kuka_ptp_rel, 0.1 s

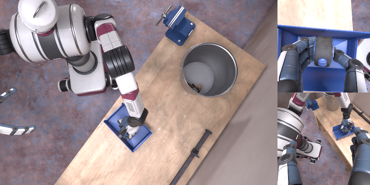R joints 145 33 74 73 -7 -90 36, 420 -66 1461, -23 73 -64, 96 30 -1, 126, tips 0 -75 145, 23 74 147, 0 74 147, -23 74 147. L joints 143 8 -9 106 50 -33 -20, 561 250 1008, 26 -37 -89, -81 -58 0, 25, tips 0 22 144, 23 -22 146, 0 -22 147, -23 -22 146. Torso joints 238. Camera 508 328 2251, -11 2 -99, 16 99 1

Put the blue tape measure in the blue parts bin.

R: PTP_REL {A1 0.00, A2 0.09, A3 -0.01, A4 0.04, A5 -0.01, A6 -0.02, A7 -0.02}
L: PTP_REL {A1 -1.83, A2 1.29, A3 1.21, A4 -0.15, A5 0.47, A6 2.01, A7 -1.44}
L: GRIP(10.6)
